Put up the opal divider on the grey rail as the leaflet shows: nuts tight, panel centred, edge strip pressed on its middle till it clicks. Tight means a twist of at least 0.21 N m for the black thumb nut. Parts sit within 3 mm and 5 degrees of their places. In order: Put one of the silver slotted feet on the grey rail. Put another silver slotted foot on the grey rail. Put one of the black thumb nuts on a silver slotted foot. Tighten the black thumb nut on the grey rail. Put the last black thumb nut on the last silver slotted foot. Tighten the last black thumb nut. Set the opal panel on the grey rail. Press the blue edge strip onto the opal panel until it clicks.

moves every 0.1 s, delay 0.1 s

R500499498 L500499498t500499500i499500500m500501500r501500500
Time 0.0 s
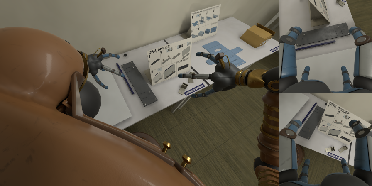C561 R573607340461569561592531524195t500390679i609500679m500609679r391500679e634632233 L450631369557579520573462443196t500610679i610500679m500390679r390500679e369633278 E535561

R503500497500499499500t500506500i494500500m500494500r506500500 Lt500494500i494500500m500506500r506500500
R506502494500498498500t500512500i489500500m500489500r511500500 Lt500488500i488500500m500512500r512500500
R512505490500496496500t500511500i489500500m500489500r511500500 Lt500489500i488500500m500512500r512500500
R519508487501493493500t500508500i489500500m500489500r511500500 Lt500492500i489500500m500511500r511500500
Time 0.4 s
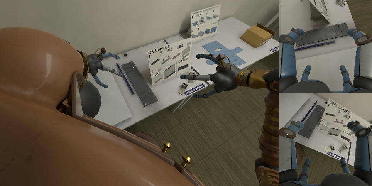C561 R575608339461570559592529526181t500400679i600500679m500600679r400500679e635632232 L449631369557579520573461444181t500600679i600500679m500400679r400500679e369633278 E535561

R527511483501490490500t500505500i489500500m500489500r511500500 Lt500495500i489500500m500511500r511500500
R533513478500488488500t500505500i489500500m500489500r511500500e509495474 Lt500495500i489500500m500511500r511500500
R537515475500487487500t500506500i489500500m500489500r511500500e510493471 Lt500494500i489500500m500511500r511500500
R539516474500486486500t500507500i489500500m500489500r511500500e508493470 Lt500492500i489500500m500511500r511500500
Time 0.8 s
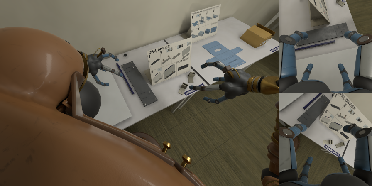C561 R590614330464576554589511544157t500409679i585500679m500585679r415500679e638631219 L449631369557579520573461444156t500591679i585500679m500415679r415500679e369633278 E535561

R540517473499485486500t500508500i489500500m500489500r511500500e507493471 L500499499t500492500i489500500m500511500r511500500
R540517473499484486500t500509500i489500500m500489500r511500500e507492472 Lt500491500i488500500m500512500r512500500
R540517474499484487500t500509500i489500500m500489500r511500500e514481467 Lt500491500i488500500m500512500r512500500
R540517474498484487500t500509500i488500500m500488500r512500500e517474464 Lt500491500i488500500m500512500r512500500
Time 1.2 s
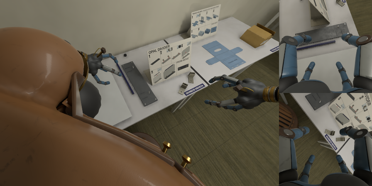C561 R607622318469583546577494564132t500420679i572500679m500572679r428500679e641627204 L449631369557579520573461444131t500580679i570500679m500430679r430500679e368633278 E535561

R540517473498484487500t500509500i488500500m500488500r512500500e511479469 Lt500491500i488500500m500512500r512500500
R540517473498483488500t500509500i488500500m500488500r512500500e505487474 Lt500491500i488500500m500512500r512500500
R540516474498483488500t500510500i488500500m500488500r512500500e509477471 Lt500489500i488500500m500512500r512500500
R540517474498483488500t500512500i487500500m500487500r513500500e511470469 Lt500488500i487500500m500513500r513500500
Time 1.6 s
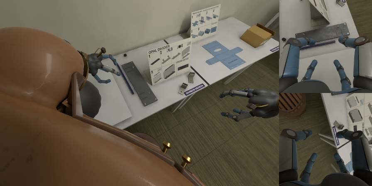C561 R625631306474589536555483582105t500432679i557500679m500557679r443500679e644619190 L449631369557579520573461444104t500567679i556500679m500444679r444500679e368633279 E535561

R540517473498483488500t500512500i487500500m500487500r513500500e507477474 Lt500488500i487500500m500513500r513500500
R539517474497483489500t500513500i493500500m500493500r507500500e503485480 Lt500487500i494500500m500506500r506500500
R539517474497482490500t500513499i494500499m500494499r506500499e502487484 Lt500487500i494500500m500506500r506500500
R540516474497482490500t500513499i496500499m500496499r504500499e502487485 Lt500487500
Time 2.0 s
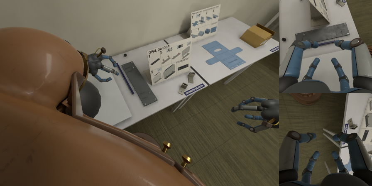C561 R641638296480594528531479593080t500446679i546500679m500546679r454500679e646613182 L449631369557579520573462444079t500553679i545500679m500455679r455500679e368633279 E535561

R540517474496482491500t500504499i492500498m500492498r508500498e502488486 Lt500496499i491500498m500509498r509500498
R539517474496482491500t500510496i479500493m500479493r521500493e503486488 Lt500489495i480500492m500520492r520500492
R539517474496482491500t500503501i500500501m500500501r500500501e502486488 Lt500496499i496500499m500504499r504500499
R539516474496481491500t500508498i493500497m500492497r508500497e502486489 Lt500500501i507500502m500493502r493500502
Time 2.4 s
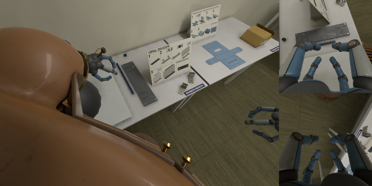C561 R659646284485597519501481598054t500459677i532500675m500532675r468500675e646607175 L449631369557579520573462444052t500540676i531500675m500469675r469500675e368633279 E535561

R539517474496481491500t500498502i510500503m500510503r490500503e503486491
R539517474495481492500t500498501e503487492 Li507500502m500493502r493500502
R538516475495482493500i508500503e504486495
R537515477495483493500e504486496
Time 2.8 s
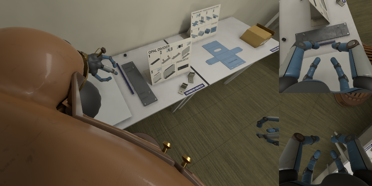C561 R679655271493599508467490594063t500458679i541500678m500541678r459500678e647600170 L449631369557579520573462444065t500542678i542500679m500458679r458500679e368633279 E535561

R531514479495485494500e503489497
R525511483496487495500e502491497
R518508488497491496500
R512504491498494497500
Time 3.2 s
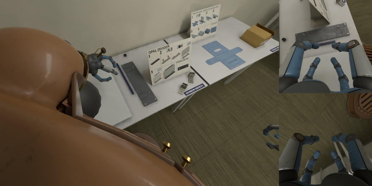C561 R690660264498600501449498586064t500458679i542500679m500542678r458500678e648596169 L449631369557579520573462444065t500542678i542500679m500458679r458500679e368633279 E535561

R506501495
R501500498500499499500
hold
hold
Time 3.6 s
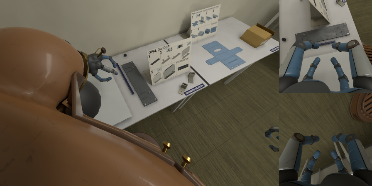C561 R693661262500600500446500584064t500458679i542500679m500542678r458500678e648595168 L449631369557579520573462444065t500542678i542500679m500458679r458500679e368633279 E535561

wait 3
R498498500 L498499499
hold
L498500499
hold
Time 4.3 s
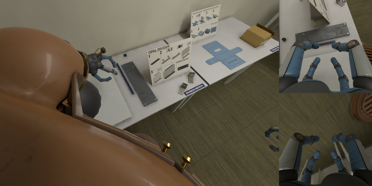C561 R693661262500600500446500584064t500458679i542500679m500542678r458500678e648595168 L449631369557580520573462444065t500542678i542500679m500458679r458500679e368633279 E535561

R499499499
R499498499 L499499499
R499494499e501495501 L499495499e500496501
R499488500e501488501 L499489500e500489501
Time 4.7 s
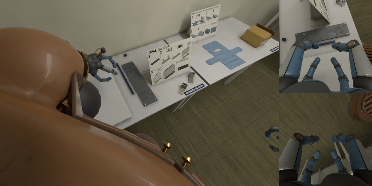C561 R693661262500600500446500584064t500458679i542500679m500542678r458500678e648595168 L449631369557579520573462444065t500542678i542500679m500458679r458500679e368633279 E535561

R499482500e500482501 L499483500e500482501
R499477499e501479501 L499477499e499478502
R499473499e501477501 L499474499e497476503
R499474499e501478501 L499475499e498477503
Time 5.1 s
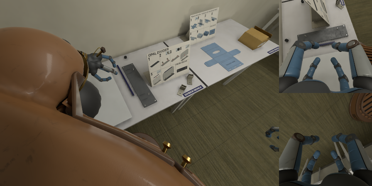C561 R693660262500600500446500584064t500458679i542500679m500542678r458500678e648595168 L449630369557580520573462444065t500542678i542500679m500458679r458500679e367632279 E535561

R498478500e501479501 L499478500e500479501
R498478500e500479501 L499479500e500479501
R499478500e500479501 L499479499e500479500
R499478499e500479501 L498479499e500479500
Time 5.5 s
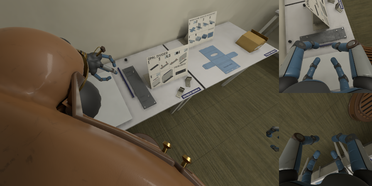C561 R693659262500600500446500584064t500458679i542500679m500542678r458500678e648596168 L449629369557580520573462444065t500542678i542500679m500458679r458500679e367633280 E535561

R499479499e500479501 L498479499e500480500
R499480499e500480501 L499480500e501481500
R499479499e500479501 L499480500e501480500
R499480500e500480501 L499482499e501480499
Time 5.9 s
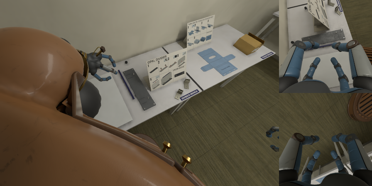C561 R693660262500600500446500584064t500458679i542500679m500542678r458500678e648596168 L449630369557579520573462444065t500542678i542500679m500458679r458500679e367633280 E535561

R499485500e500483501 L499487499e503484497
L499493499
R499498499
hold
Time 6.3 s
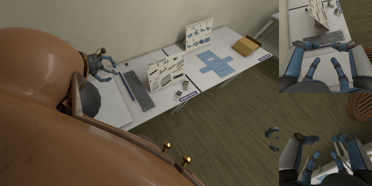C561 R693662262500600500446500584064t500458679i542500679m500542678r458500678e648595168 L449631369557579520573462443065t500542678i542500679m500458679r458500679e368633278 E535561

hold
hold
hold
B500500504
B501499513
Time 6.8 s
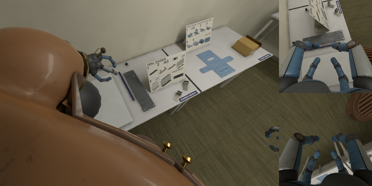C561 R693661262500600500446500584064t500458679i542500679m500542678r458500678e648595168 L449631369557580520573462444065t500542678i542500679m500458679r458500679e368633279 E535561

L498500500 B502497525
B503496535
B504496545
B505495553
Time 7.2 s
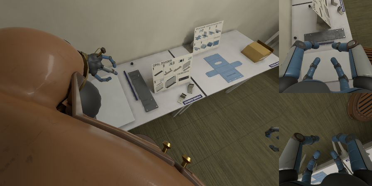C561 R693661262500600500446500584064t500458679i542500679m500542678r458500678e647595165 L449631369557580520573462444065t500542678i542500679m500458679r458500679e369633281 E535561

B505494561
B505494568
B506494573
B507493576
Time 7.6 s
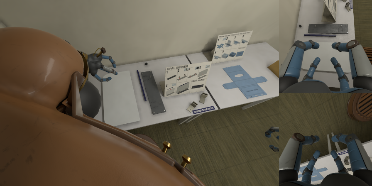C561 R693661262500600500446500584064t500458679i542500679m500542678r458500678e646595163 L449631369557580520573462444065t500542678i542500679m500458679r458500679e369633282 E535561

B507493577
B507493578
B506493576
B506494573
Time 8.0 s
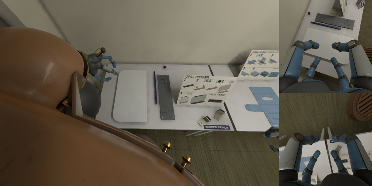C561 R693661262500600500446500584064t500458679i542500679m500542678r458500678e645595163 L449631369557579520573462444065t500542678i542500679m500458679r458500679e369633282 E535561

B506494568
B505494561
B504495554
B504496545
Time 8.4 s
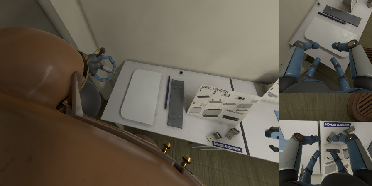C561 R693661262500600500446500584064t500458679i542500679m500542678r458500678e646595165 L449631369557579520573462444065t500542678i542500679m500458679r458500679e369633281 E535561

B503497535
B502498525
B501499514
hold
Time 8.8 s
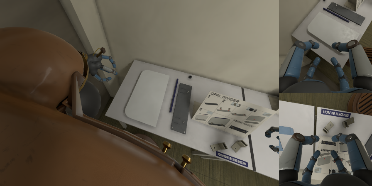C561 R693661262500600500446500584064t500458679i542500679m500542678r458500678e648595167 L449631369557579520573462444065t500542678i542500679m500458679r458500679e368633279 E535561

hold
hold
hold
hold
E494499
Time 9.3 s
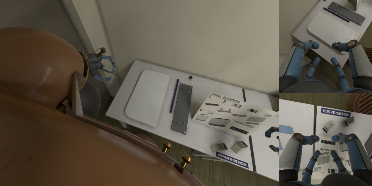C561 R693661262500600500446500584064t500458679i542500679m500542678r458500678e648595168 L449631369557579520573462444065t500542678i542500679m500458679r458500679e368633279 E535561

E472498
E440495
E407493
E383491
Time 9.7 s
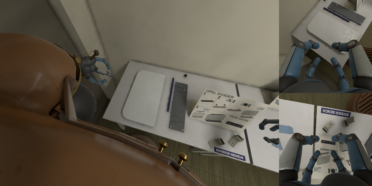C560 R689661282500600500438500578064t500458679i542500679m500542678r458500678e654595184 L436631363555580526578462451065t500542678i542500679m500458679r458500679e364633265 E529560

E373490
E379491
E400492
E434495
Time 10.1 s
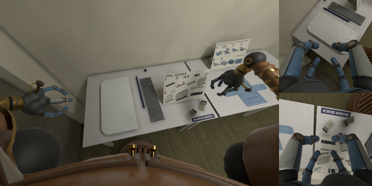C558 R632662380500600500405500531064t500458679i542500679m500542678r458500678e657596279 L376632309532580552592462502065t500542678i542500679m500458679r458500679e370634188 E496558

hold
hold
hold
hold
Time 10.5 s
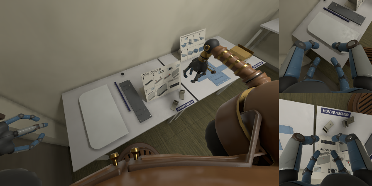C557 R606662401500600500401500515064t500458679i542500679m500542678r458500678e648596305 L365632288523580556591462518065t500542678i542500679m500458679r458500679e380634167 E486557

hold
hold
R500504499
R500510499
R500519499
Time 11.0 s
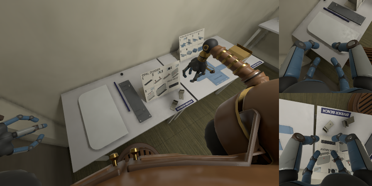C557 R606663401500600500401500515064t500458679i542500679m500542678r458500678e647596305 L365632288523580556591462518065t500542678i542500679m500458679r458500679e380634167 E486557

R501527499
R501537499
R501544499e493518498
R500547498
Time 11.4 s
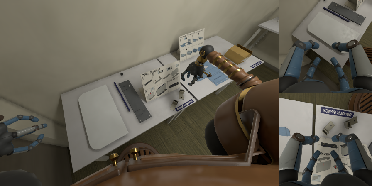C557 R606675401500600500401500514064t500458679i542500679m500542678r458500678e645603305 L365632288523580556591462518065t500542678i542500679m500458679r458500679e380634167 E486557

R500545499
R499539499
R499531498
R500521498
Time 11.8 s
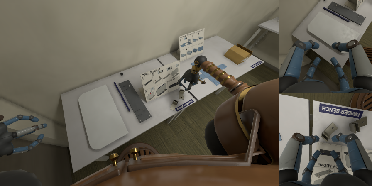C557 R606697401500600499401500515064t500458679i542500679m500542678r458500678e640613304 L365632288523580556591462518065t500542678i542500679m500458679r458500679e380634167 E486557

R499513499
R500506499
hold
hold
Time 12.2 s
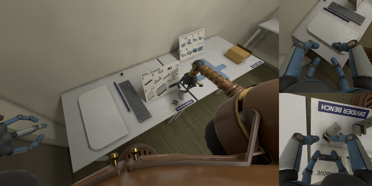C557 R606702401500600500401500515064t500458679i542500679m500542678r458500678e639615304 L365632288523580556591462518065t500542678i542500679m500458679r458500679e380634167 E486557

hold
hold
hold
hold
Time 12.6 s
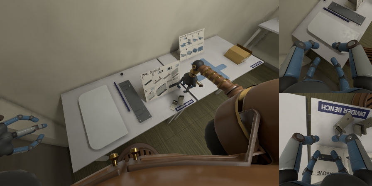C557 R606702401500600500401500515064t500458679i542500679m500542678r458500678e639615304 L365632288523579556591462518065t500542678i542500679m500458679r458500679e380634167 E486557

hold
R499495497500497500500
R497490495500494500500e505491500
R495484492500490500500
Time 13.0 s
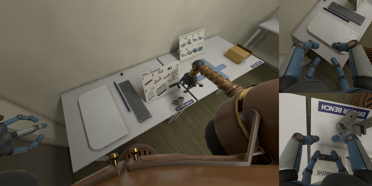C557 R606701401500600500401500513064t500458679i542500679m500542678r458500678e640614303 L365632288523580556591462518065t500542678i542500679m500458679r458500679e380634167 E486557

R492479488500486500500
R488477482500481500500
R484476477500476500500
R480480472499473500500
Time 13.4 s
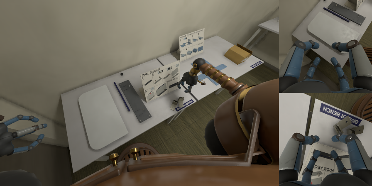C557 R603693396500600501400500491064t500458679i542500679m500542678r458500678e644609301 L365632288523579556591462518065t500542678i542500679m500458679r458500679e380634167 E486557

R478486469499472500500
R477498467499471500500
R477508467499471501500e506494491
R479517470499473501500e504497493
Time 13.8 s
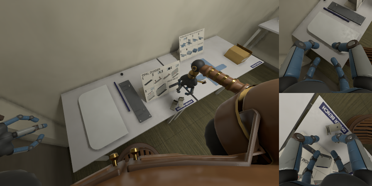C557 R592689381501600500416501446064t500458679i542500679m500542678r458500678e649603295 L365632288523579556591462518065t500542678i542500679m500458679r458500679e380634167 E486557

R482521475500475500500
R486522481500479500500
R491521486499483501500
R494516491499488501500
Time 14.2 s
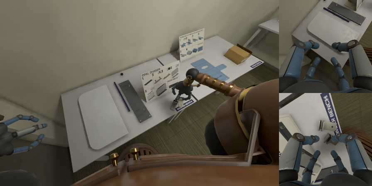C557 R585698372501600500440501420064t500458679i542500679m500542678r458500678e649604294 L365632288523579556591462518065t500542678i542500679m500458679r458500679e380634167 E486557

R497510494500493500500
R499504496
hold
hold
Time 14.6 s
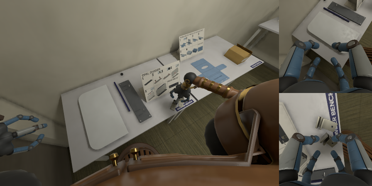C557 R584702370500600500448500414064t500458679i542500679m500542678r458500678e649604294 L365632288523580556591462518065t500542678i542500679m500458679r458500679e380634167 E486557

R501499500500502500500
R503500501500506500500
R505500502500510500500
R507499503500514500500
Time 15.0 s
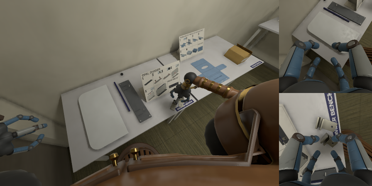C557 R584702370500600500443500418064t500458679i542500679m500542678r458500678e649606293 L365632288523579556591462518065t500542678i542500679m500458679r458500679e380634167 E486557

R510499505501519500500
R512499506501523500500
R513499506500526500500
R514500507500528500500
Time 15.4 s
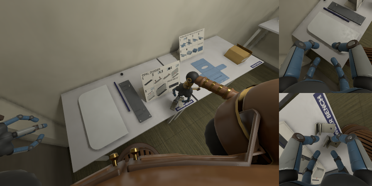C557 R588702373500600500424500435064t500458679i542500679m500542678r458500678e648609290 L365632288523579556591462518065t500542678i542500679m500458679r458500679e380634167 E486557

R514500508500529500500
R514499507500528500500
R513499507501526499500
R513500506500524499500
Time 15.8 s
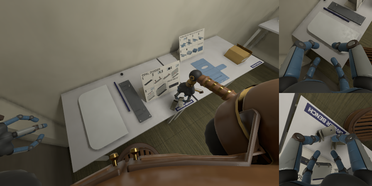C557 R595702376499600500404499474064t500458679i542500679m500542678r458500678e646615287 L365632288523580556591462518065t500542678i542500679m500458679r458500679e380634167 E486557

R511499505500520500500
R508499503500516500500
R505499502501512499500
R503499501501507499500
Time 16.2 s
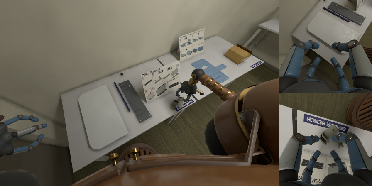C557 R599702379500600500400500505064t500458679i542500679m500542678r458500678e643619285 L365632288523580556591462518065t500542678i542500679m500458679r458500679e380634167 E486557

R501499500500503500500
hold
hold
hold
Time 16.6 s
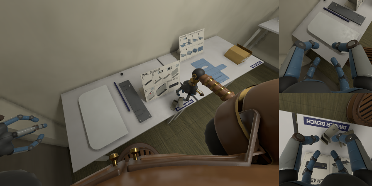C557 R600702379500600500401500512064t500458679i542500679m500542678r458500678e643620285 L365632288523579556591462518065t500542678i542500679m500458679r458500679e380634167 E486557

R500505499t500501500i499500500
R500513499t500507498i490500497m500491497r509500497
R500520500t500502500i498500500m500499500r501500500
R500523500t500504499i494500498m500495499r505500499
